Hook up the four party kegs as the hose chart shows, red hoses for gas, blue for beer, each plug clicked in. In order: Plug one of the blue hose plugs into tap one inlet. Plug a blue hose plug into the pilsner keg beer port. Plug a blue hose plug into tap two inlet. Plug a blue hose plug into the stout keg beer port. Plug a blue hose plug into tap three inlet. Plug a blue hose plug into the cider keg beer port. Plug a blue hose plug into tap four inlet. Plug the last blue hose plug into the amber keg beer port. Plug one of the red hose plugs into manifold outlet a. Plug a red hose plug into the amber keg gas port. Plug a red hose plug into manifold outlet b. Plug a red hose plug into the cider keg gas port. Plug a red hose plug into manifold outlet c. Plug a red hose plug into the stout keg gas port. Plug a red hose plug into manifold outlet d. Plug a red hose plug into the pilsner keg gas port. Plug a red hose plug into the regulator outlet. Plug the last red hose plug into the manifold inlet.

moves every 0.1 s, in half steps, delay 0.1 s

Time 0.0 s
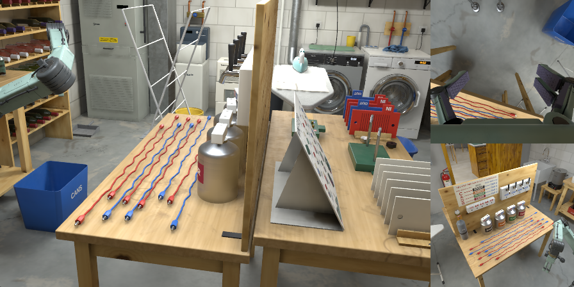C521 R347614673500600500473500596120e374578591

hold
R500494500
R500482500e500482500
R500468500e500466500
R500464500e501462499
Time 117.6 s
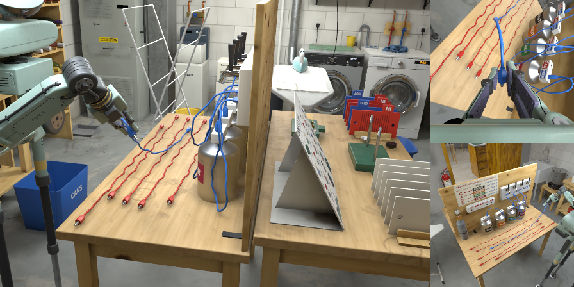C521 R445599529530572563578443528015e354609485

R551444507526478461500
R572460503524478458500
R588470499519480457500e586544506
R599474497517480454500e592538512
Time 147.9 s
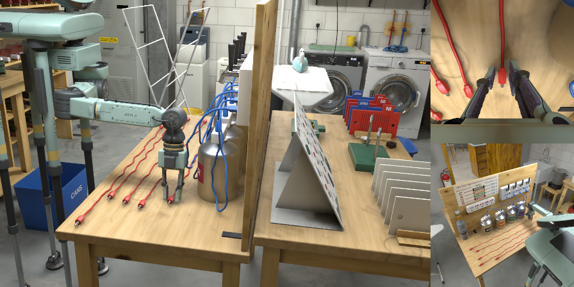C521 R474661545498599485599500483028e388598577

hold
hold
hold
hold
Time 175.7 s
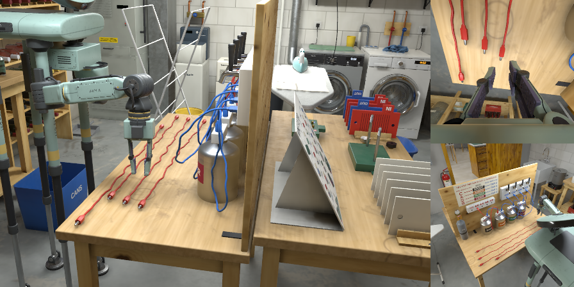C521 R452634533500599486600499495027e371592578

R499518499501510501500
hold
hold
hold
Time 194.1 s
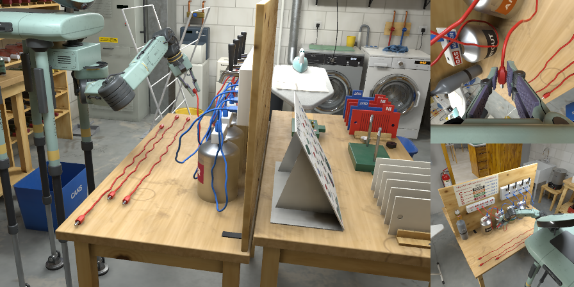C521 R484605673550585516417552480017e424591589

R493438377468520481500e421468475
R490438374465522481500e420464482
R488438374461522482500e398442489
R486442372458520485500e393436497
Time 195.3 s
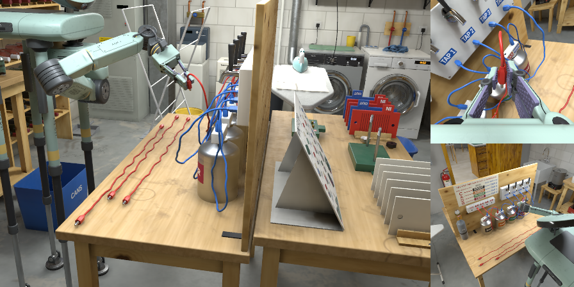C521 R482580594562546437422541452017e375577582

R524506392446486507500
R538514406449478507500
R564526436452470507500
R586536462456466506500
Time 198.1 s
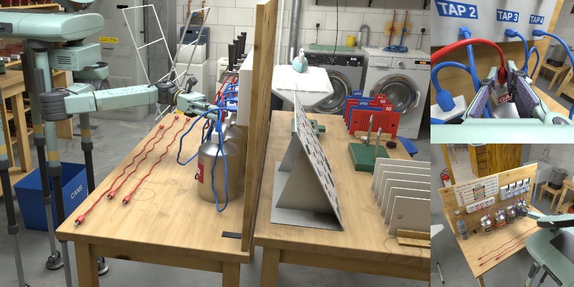C521 R509599567577510437437497422017e377600577

hold
R500508500501500501500
R500512500
R500518500
R501522499503500503500e500498500
R501520499
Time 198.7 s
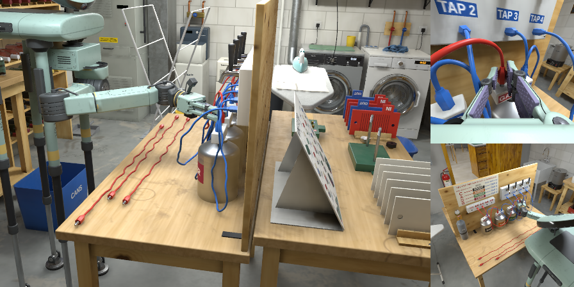C521 R509600567577510437437497422017e377601577

R501524499503500506500
R501528499504500507500
R501532499
R501526499506502506500
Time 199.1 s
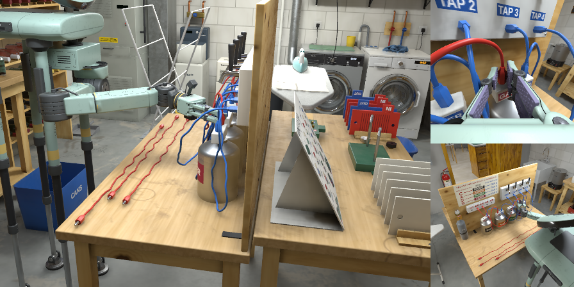C521 R509602567577510437437497422017e377600577

hold
hold
hold
R503512500503500503500
R503502500500500500510
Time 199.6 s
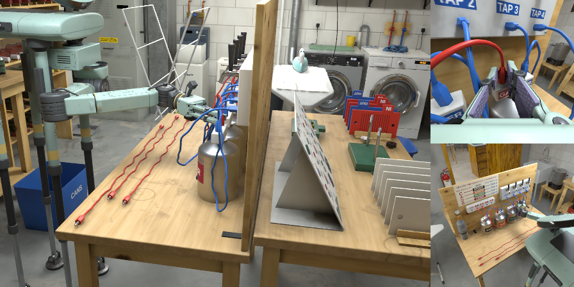C521 R509602568577510437437497423017e377600577

R501500499
hold
R500498500500500500500
hold
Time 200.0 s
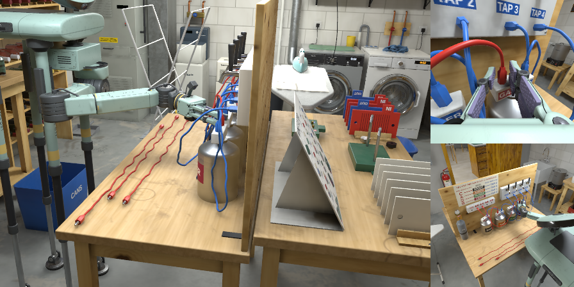C521 R509602567577510437437497423027e377601577

hold
hold
R491496508
R478494518503500500500
R462492533510502502500
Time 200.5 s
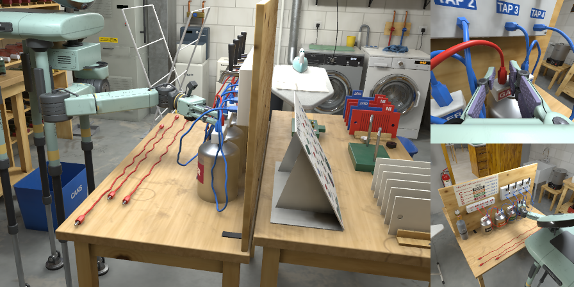C521 R509602568577510437437497423027e377600577

R449488543520504503500
R434484555535510505500
R426482559548514507500
R422482563559520510500
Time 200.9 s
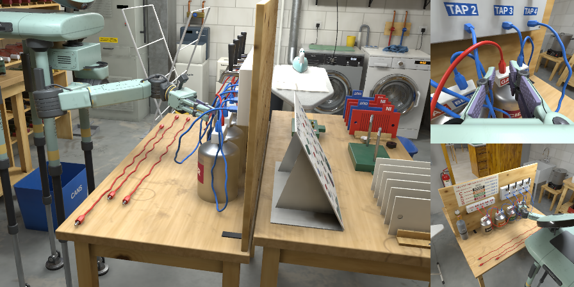C521 R501600575576517437435503424027e371597577

R424484562565526510500
R426486556566530509500
R432492542564534506500e517478503
R440500521559540499500e507486502
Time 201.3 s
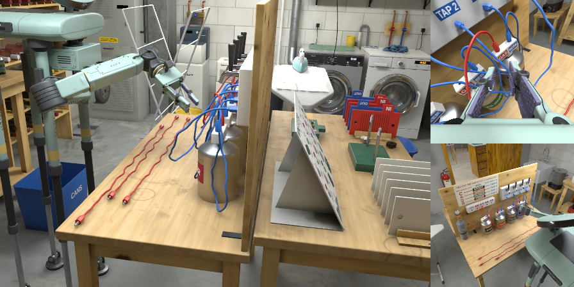C521 R485597587564547440424528441027e372591578

R445508503557546490500e481480507
R454518480551550484500e466492505
R457522466549552479500e465512503
R461526462546554478500e456504506
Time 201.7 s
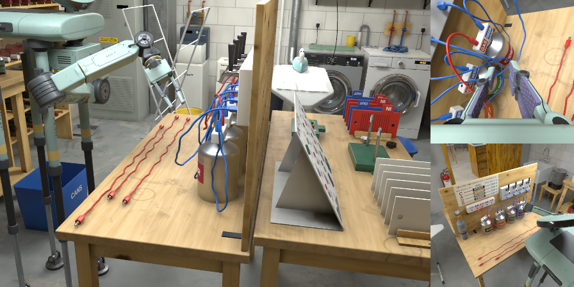C521 R472598590549570448415550487027e369589579

R461526459543556478500e456500509
R461524459540558478500e466512505
R461528459539558480500e476528501
R461528459539560480500e467512506
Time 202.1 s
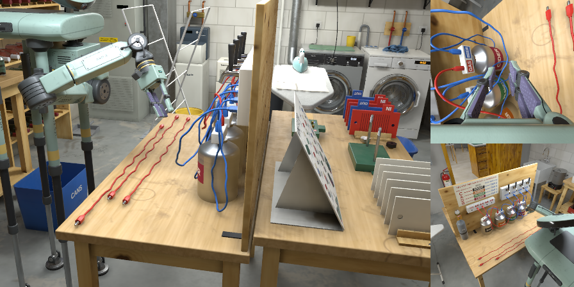C521 R464603582542578453428560535027e361591580

R461528459537560481500e460494513
R461524459536562482500e466498510
R461526459534564484500e477512505
R467526460532564484500e483516502
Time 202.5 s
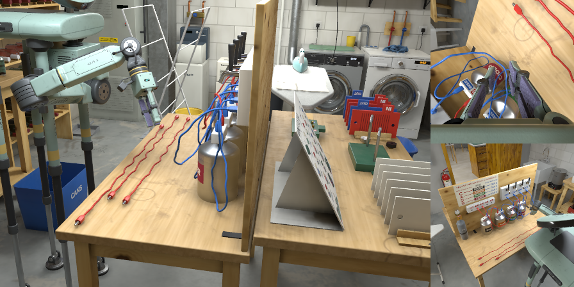C521 R457608574535584458456554572027e354592582

R470526460530566485500e489508503
R474526458529568487500e484480510
R478526457526566486500e487476510
R481524457526568486500e497492503
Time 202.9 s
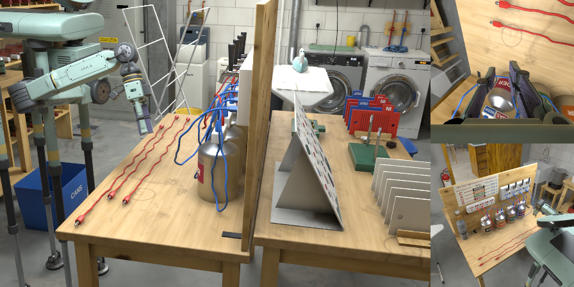C521 R450614565525590465506535594027e351593583

R483524459524568488500e507506496
R484526457523570489500e507506496
R484526457520570489500e510504496
R484524457519570491500e514504495
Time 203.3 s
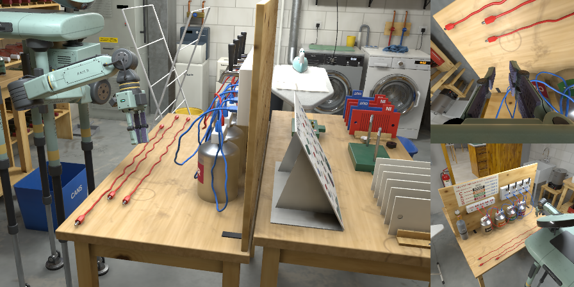C521 R446619556517594471553516583027e351593583

R484524457517570492500e514502495
R484526457516572493500
R484526460514570495500e514488498
R484532460513572496500e514474500
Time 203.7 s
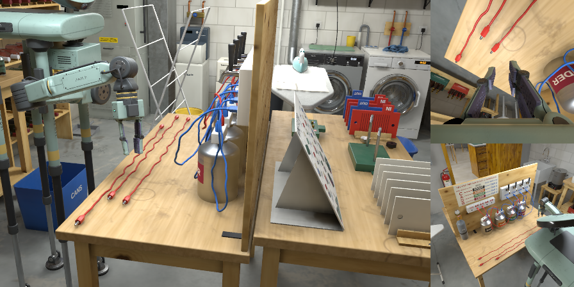C521 R443624547510597476587503549027e353594582

R487536463511570497500e511482500
R489542471510560499500e514504495
R492546480508548500500e513516493
R496540490506532500500
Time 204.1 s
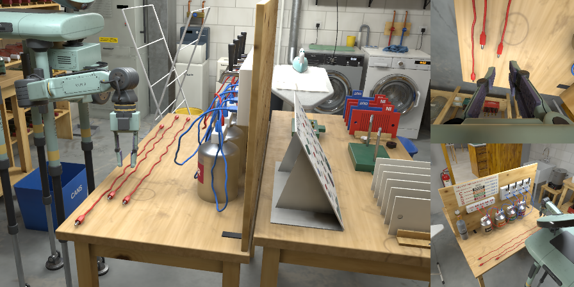C521 R440632540501598483600499502027e356591581

R497530497503518500500
R500514500500508500500
R500506500
hold
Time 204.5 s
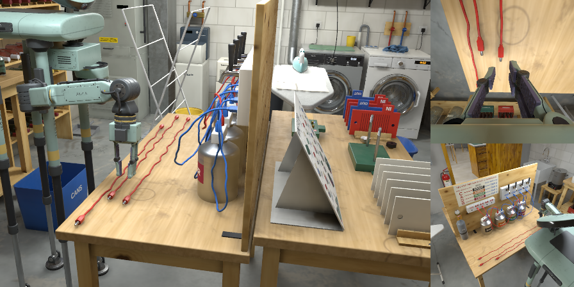C521 R439638538499599486599499486027e358594580

hold
R498512504
R498528510501502501500
R500554517
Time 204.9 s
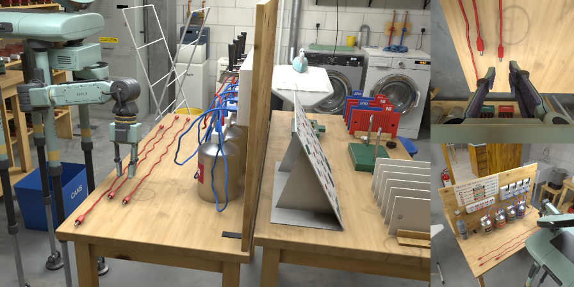C521 R439639539499599485599499486027e358595580

R501572521500504500500e489528500
R498578518
R498570516500502500500
R500556508
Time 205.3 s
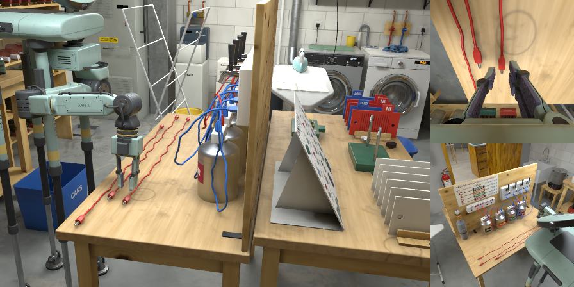C521 R439650542498599486599500483027e355600580

R500540503
R500524500
R500512500
hold
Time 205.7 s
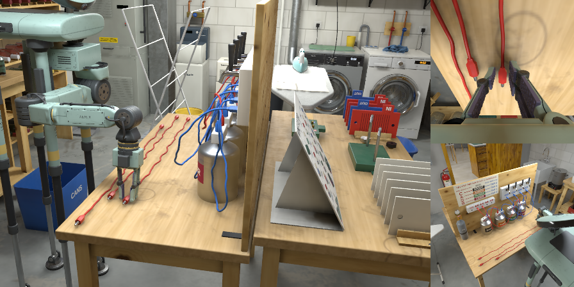C521 R439661543497599486599500483027e355606580

hold
R499502499500500500473
hold
hold
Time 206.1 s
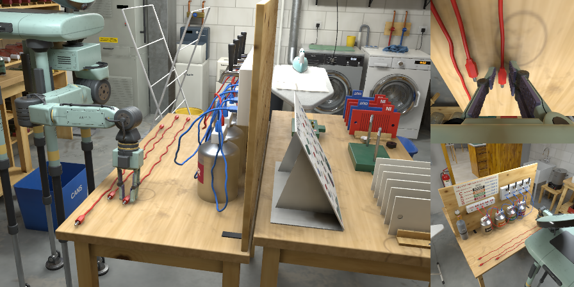C521 R439661543498599486599500483024e355606580

R500502500
hold
hold
hold
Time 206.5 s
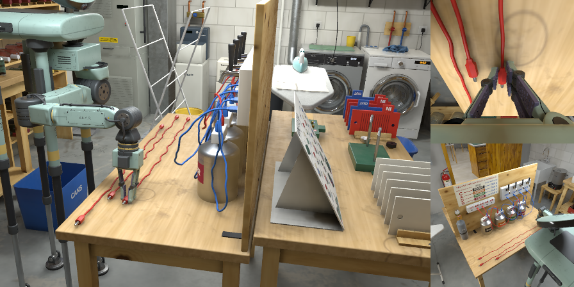C521 R439661543498599486599500483016e355606580

hold
hold
hold
R500492500
R501478501501498501500
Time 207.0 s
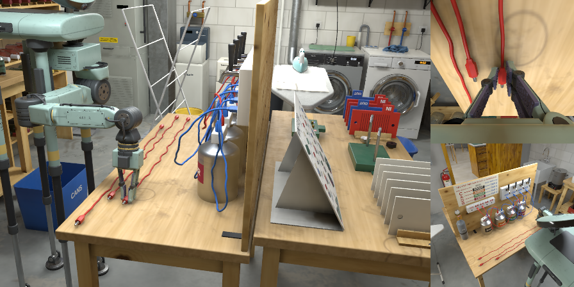C521 R439661543498599486599500483015e355606580

R504454504503496500500e507474499
R507432510504492499500e508460500
R511408514507488499500
R515396519510486499500
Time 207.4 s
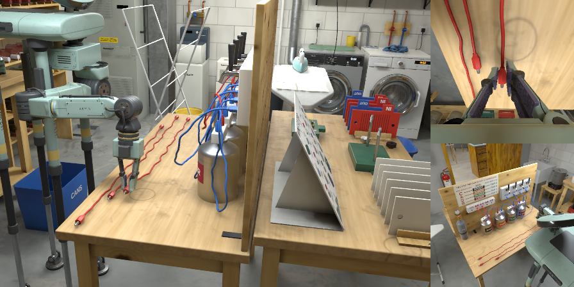C521 R440651545498599488599500487015e355601580

R519388526511482497500e525444501
R523392536513480499500e520426509
R530402549514478498500e522434509
R537416562517478495500e527456505
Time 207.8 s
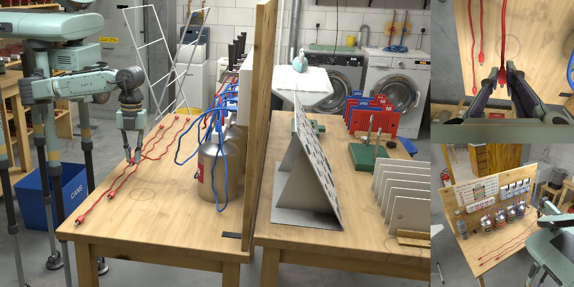C521 R444628551501600496600499500015e359589581

R545430579517476492500e528476501
R549438592517476492500e531486498
R551446597517476492500e538488497
R551448597520476492500e541490497
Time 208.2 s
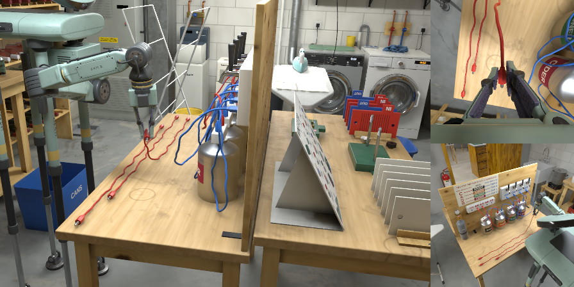C521 R453614567506600507598493517015e365583581

R551448597519476491500e544492497
R551446600519476488500e544494497
R551446597519478488500e545494498
R551444600519476488500e552494500
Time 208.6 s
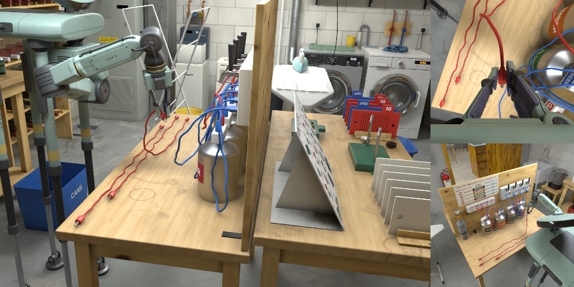C521 R462604585509598519594485530015e374580581

R553446599517476486500e554494501
R554446600516476485500e555494503
R553446599516478485500e556494504
R551446600517478483500e561498506
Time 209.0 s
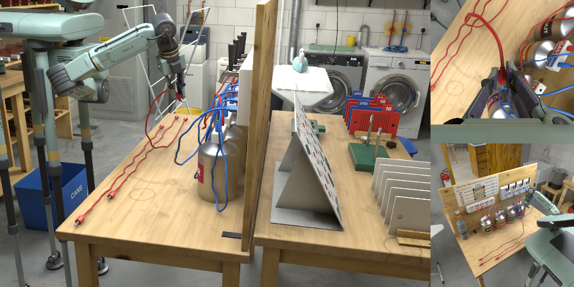C521 R474592608514593534585471544015e385578581

R551452600516474482500e561500509
R554460603515472478500e561504509
R555472605513468476500e563510509
R555482605511466473500e572524509
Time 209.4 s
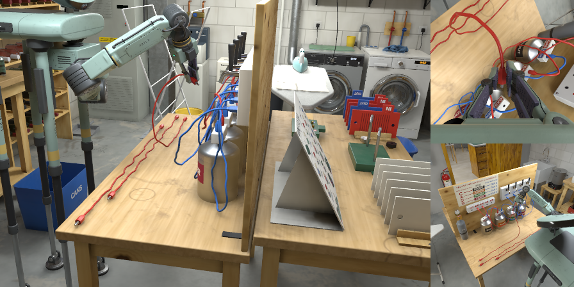C521 R485582629519587546570455555015e398578583

R557490609509462469500e580538512
R558494608508462468500e579538516
R560494606509462466500e579532522
R563496598508466468500e576526527
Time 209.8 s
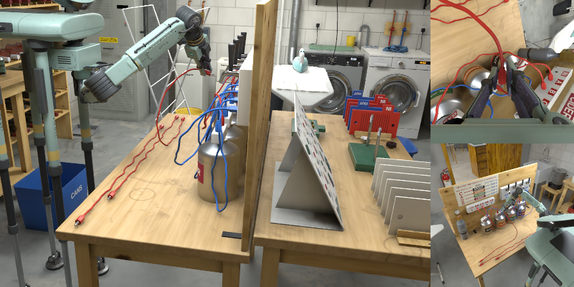C521 R497580651522579557543440568015e414583586

R575500575508472470500e570526530
R585502552506478475500e570518536
R596506522505484482500e564516538
R596508502502490487500e560506542
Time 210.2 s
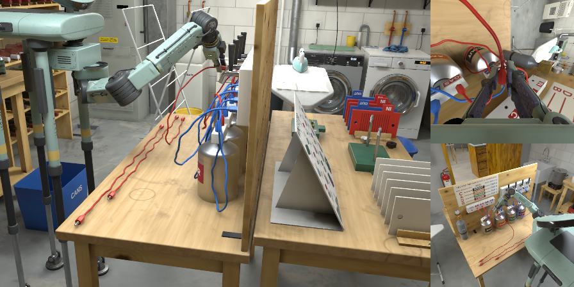C521 R512580666524572565516431570015e429588593

R588508491503496492500e551500539
R572506489
R547502488500502497500
R527502491
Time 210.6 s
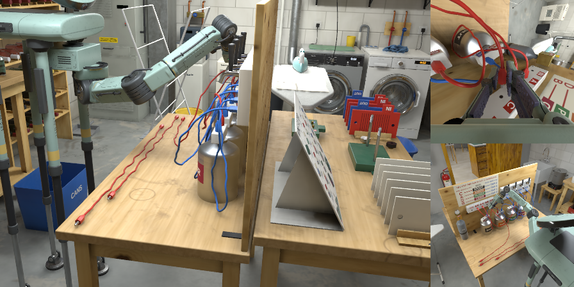C521 R528581665525569568510429569015e440588601

hold
hold
R501500499
hold
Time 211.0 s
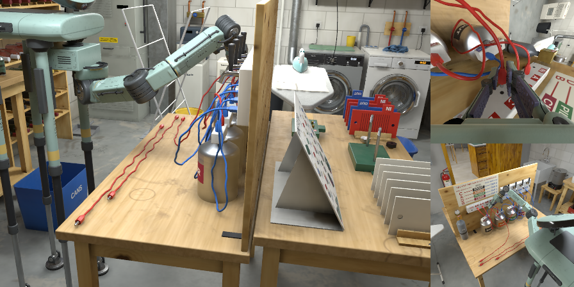C521 R531581664525570567510429570015e442588603

hold
R509500497499500499500
R516500496500498497500
R520500498
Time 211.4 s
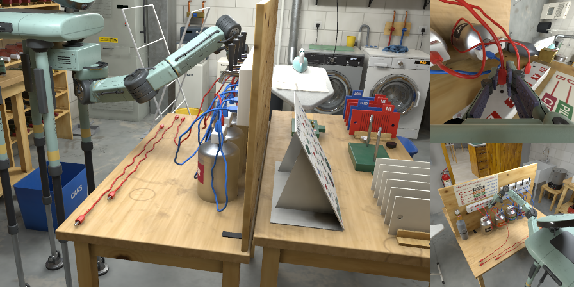C521 R532581664526570567510429570015e442588604

R517500498
R514500498
R511500497
R510500499
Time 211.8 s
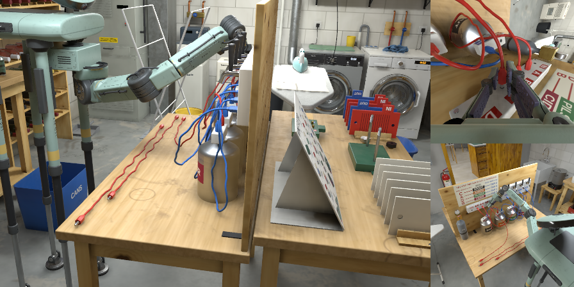C521 R535581663526569567509429570015e445587606

R507500499500502500500
R506500500
hold
hold
hold
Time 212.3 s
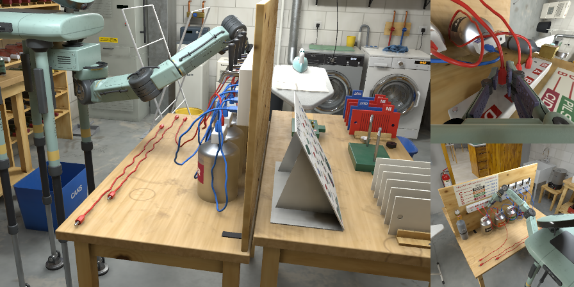C521 R536581663526569567510429570015e446587607

R507500499
R511502497
R516502496
R517502495500502497500
R516502496
